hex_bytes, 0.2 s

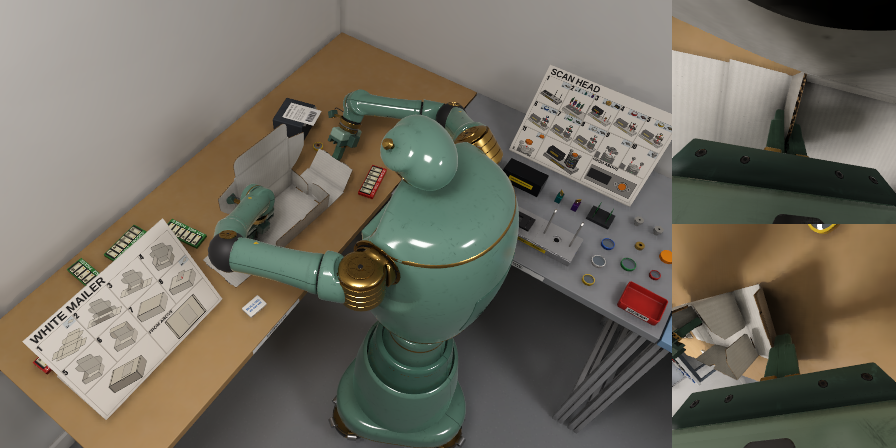R 0 1392 1270, -34 84 -41, 55 54 64, 0. L -247 1424 1010, -18 97 15, 65 0 76, 2. Base. Camera 2301, 0 81 59, 100 0 0

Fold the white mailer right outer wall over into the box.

8037AC8858AD81C80CFFE800800800800800800FFF800800800
